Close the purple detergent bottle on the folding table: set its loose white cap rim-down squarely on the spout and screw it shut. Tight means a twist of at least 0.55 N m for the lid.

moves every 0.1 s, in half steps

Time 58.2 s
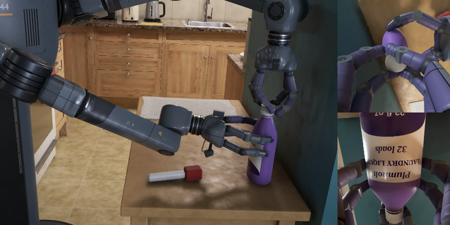C520 R568605496599514491509500600089t522446676i522555676m478552676r478446676e413556461 L571581496501600499405501530000t529494668i522474675m478505670r478519672e503500577

Lt494492495i500488501m500519486r500510501
hold
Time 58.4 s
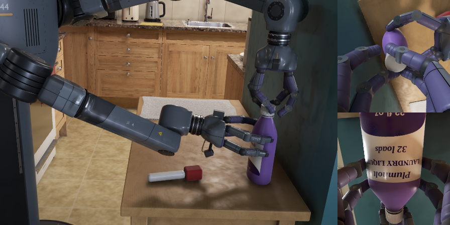C520 R568605496599514491509500600089t522446676i522555676m478552676r478446676e413556461 L571581496501600499405501530007t529494668i522467676m478505670r478523672e503500577

hold
hold
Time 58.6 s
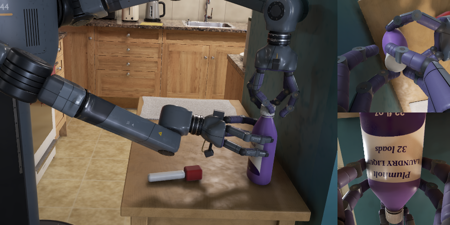C520 R568605496599514491509500600089t522446676i522555676m478552676r478446676e413556461 L571581496501600499405501530012t529494668i522463676m478505670r478529673e503500577

hold
L500496500
L500490500
